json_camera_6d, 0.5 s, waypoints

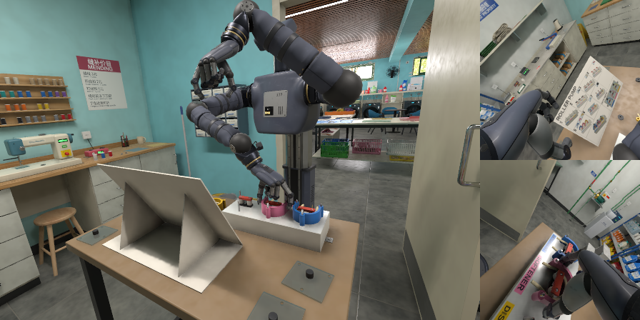R 112 139 733, 7 97 25, 86 7 -51, 89, tips 15 -5 124, 24 99 126, 6 99 125, -10 40 62, -22 40 55. L -66 -171 592, 7 97 25, 87 -18 45, 41, tips 15 -8 117, 15 -85 119, 6 -43 74, -10 -40 66, -21 -39 59. Base. Camera 415, -7 -97 -25
{"right": {"position": [0.112, 0.139, 0.733], "rotation": [0.510, -0.246, 0.824, 0.857, 0.071, -0.510], "gripper": 0.089, "thumb": [0.015, -0.005, 0.124], "index": [0.024, 0.099, 0.126], "middle": [0.006, 0.099, 0.125], "ring": [-0.010, 0.040, 0.062], "little": [-0.022, 0.040, 0.055]}, "left": {"position": [-0.066, -0.171, 0.592], "rotation": [-0.482, -0.182, 0.857, 0.873, -0.181, 0.453], "gripper": 0.041, "thumb": [0.015, -0.008, 0.117], "index": [0.015, -0.085, 0.119], "middle": [0.006, -0.043, 0.074], "ring": [-0.010, -0.040, 0.066], "little": [-0.021, -0.039, 0.059]}, "base": [0.000, 0.000, 0.000]}

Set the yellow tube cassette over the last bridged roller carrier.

{"right": {"position": [0.072, 0.093, 0.748], "rotation": [0.637, -0.231, 0.736, 0.768, 0.109, -0.631], "gripper": 0.093, "thumb": [0.015, -0.007, 0.124], "index": [0.023, 0.101, 0.126], "middle": [0.007, 0.101, 0.125], "ring": [-0.010, 0.041, 0.066], "little": [-0.021, 0.039, 0.059]}, "left": {"position": [-0.066, -0.171, 0.592], "rotation": [-0.482, -0.182, 0.857, 0.873, -0.181, 0.453], "gripper": 0.041, "thumb": [0.015, -0.008, 0.117], "index": [0.015, -0.085, 0.119], "middle": [0.006, -0.044, 0.073], "ring": [-0.010, -0.040, 0.066], "little": [-0.021, -0.039, 0.059]}, "base": [0.000, 0.000, 0.000]}
